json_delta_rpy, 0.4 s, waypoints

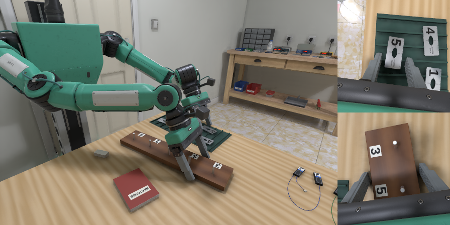R 854 86 15, 49 12 -86, 23 -97 0, 92. L 728 281 21, 54 -1 -84, -3 -100 -1, 44. Camera 1091 -252 362, -66 62 -42, 68 74 2

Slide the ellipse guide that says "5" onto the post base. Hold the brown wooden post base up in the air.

{"right": {"position": {"x": -0.5, "y": 0.2, "z": -2.4}, "rotation": {"roll": 0.4, "pitch": -0.1, "yaw": 0.0}, "grip": 0.47}, "left": {"position": {"x": -0.2, "y": -0.2, "z": -0.9}, "grip": 0.04}}
